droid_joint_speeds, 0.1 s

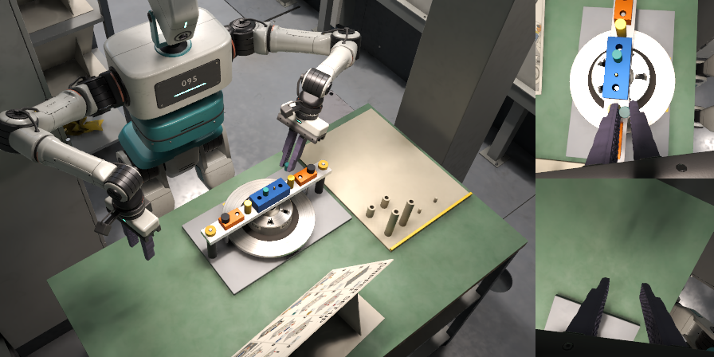R joints 134 49 -127 87 -63 91 103, 484 -331 214, 0 0 -100, -96 -28 0, 45. L joints 98 45 -76 103 -74 89 -14, 459 124 208, 8 -33 -94, -97 -26 1, 15. Torso joints 373. Base. Camera 1218 -507 1414, -49 37 -79, 56 83 3

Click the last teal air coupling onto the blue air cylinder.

[0.01, 0.00, 0.00, 0.01, 0.00, 0.00, 0.00, 0.65, 0.04, -0.57, -0.05, -0.41, -0.12, -0.05, 0.14, 1.00, 0.000, 0.000, 0.000, 0.00]
